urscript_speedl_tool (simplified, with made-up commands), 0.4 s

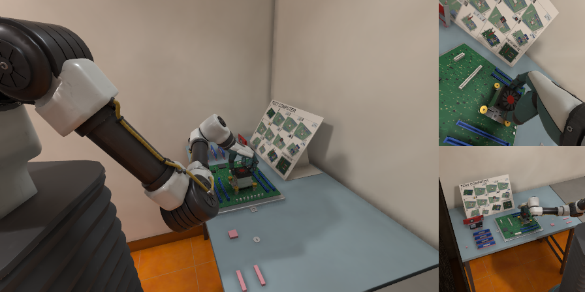R 67 411 680, 0 100 0, 96 0 26, 53, tips 14 11 124, 23 79 125, 7 79 125, -10 43 56, -22 42 51. Base. Camera 510, -2 41 91, 100 6 0

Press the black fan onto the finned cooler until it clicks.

speedl(in_tool([-0.001, -0.001, -0.001, 0.00, 0.00, 0.00]), a=5)
rq_move(58)
set_thumb([0.001, -0.041, 0.000])
set_index([0.001, 0.036, 0.002])
set_middle([0.000, 0.037, 0.002])
set_ring([0.001, -0.003, 0.010])
set_little([0.000, -0.004, 0.008])
set_base([0.000, 0.000, 0.000])
